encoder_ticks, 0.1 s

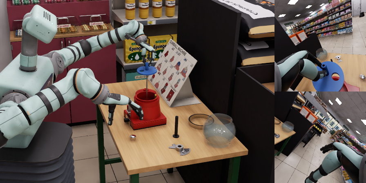R joints 47 105 -8 121 115 -73 58, 468 -306 411, 19 12 -97, 96 16 21, 81, tips 13 -10 103, 18 89 104, 3 90 105. L joints 33 83 2 81 141 -93 18, 505 442 314, -8 -41 -91, -93 35 -8, 2, tips 13 -29 103, 13 -49 104, 6 -37 54. Torso joints 206. Base. Camera 590 -1439 1037, -7 90 -42, 100 7 0
2587,3239,1957,3420,3352,1220,2708,81,13,-10,103,18,89,104,3,90,105,2427,2989,2065,2967,3649,988,2251,2,13,-29,103,13,-49,104,6,-37,54,206,0,0,2048

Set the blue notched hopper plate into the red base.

2584,3241,1958,3419,3353,1222,2706,81,13,-10,103,18,89,104,3,90,105,2386,2958,2076,2976,3623,1017,2223,0,15,-37,101,14,-42,102,6,-37,53,206,0,0,2048
